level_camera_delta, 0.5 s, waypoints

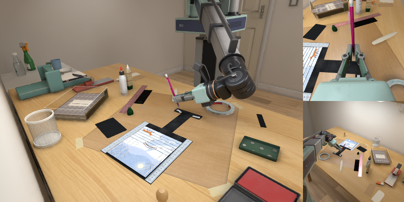R 85 315 651, -73 42 53, 59 0 81, 6. Camera 382, -2 44 90, 100 5 0

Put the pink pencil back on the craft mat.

R508518498511472521494
